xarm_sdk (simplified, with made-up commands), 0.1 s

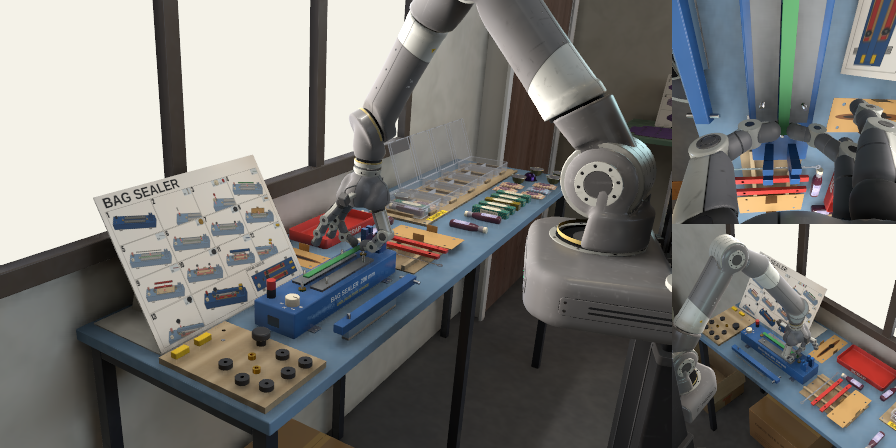R 517 -242 70, 7 -2 -100, 95 -29 8, 6, tips 0 -16 158, 30 95 177, 0 13 160, -30 94 176. Base. Camera 196 1032 595, 27 -90 -34, -96 -29 3
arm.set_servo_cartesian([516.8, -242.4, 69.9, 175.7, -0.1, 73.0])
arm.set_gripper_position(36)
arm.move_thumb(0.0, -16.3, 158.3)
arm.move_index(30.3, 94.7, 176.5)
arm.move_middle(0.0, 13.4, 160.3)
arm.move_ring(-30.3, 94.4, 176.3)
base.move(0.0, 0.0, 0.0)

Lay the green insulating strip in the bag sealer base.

arm.set_servo_cartesian([517.1, -241.6, 69.8, 175.6, 0.4, 73.0])
arm.set_gripper_position(0)
arm.move_thumb(0.0, -10.1, 154.3)
arm.move_index(30.3, 94.6, 176.6)
arm.move_middle(0.0, 1.7, 154.1)
arm.move_ring(-30.3, 94.3, 176.3)
base.move(0.1, 0.0, 0.0)
